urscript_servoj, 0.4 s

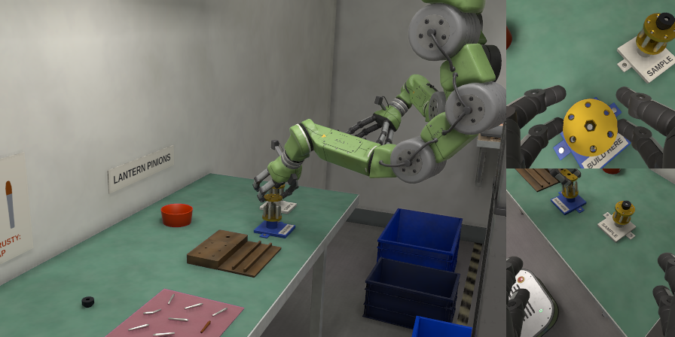R joints 66 -61 90 70 108 -148 46, 321 -317 1017, 51 52 -68, 76 -64 8, 126, tips 18 -74 147, 18 74 147, -18 74 147, -18 -74 147. L joints -19 -31 61 67 33 -69 88, 523 -11 916, 50 -39 -77, -61 -79 0, 48, tips 18 32 147, 18 -32 146, -18 -34 147, -18 34 147. Torso joints 797. Base. Camera 4 1413 1407, 36 -89 -27, -92 -38 2
servoj([1.1565, -1.0613, 1.5733, 1.2282, 1.8767, -2.5761, 0.7971]) # right
rq_move(0) # right
set_thumb([0.018, -0.074, 0.147]) # right
set_index([0.018, 0.074, 0.147]) # right
set_middle([-0.018, 0.074, 0.147]) # right
set_ring([-0.018, -0.074, 0.147]) # right
servoj([-0.3357, -0.5446, 1.0563, 1.1754, 0.5734, -1.2130, 1.5321]) # left
rq_move(158) # left
set_thumb([0.018, 0.032, 0.147]) # left
set_index([0.018, -0.032, 0.146]) # left
set_middle([-0.018, -0.034, 0.147]) # left
set_ring([-0.018, 0.034, 0.147]) # left
set_torso([0.797])
set_base([0.000, 0.000, 0.0000])

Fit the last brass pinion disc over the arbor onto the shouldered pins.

servoj([-0.3320, -0.5439, 1.0503, 1.1740, 0.5764, -1.2065, 1.5221]) # left
set_thumb([0.018, 0.032, 0.146]) # left
set_middle([-0.018, -0.022, 0.145]) # left
set_ring([-0.018, 0.022, 0.145]) # left
set_base([0.000, 0.000, -0.0001])
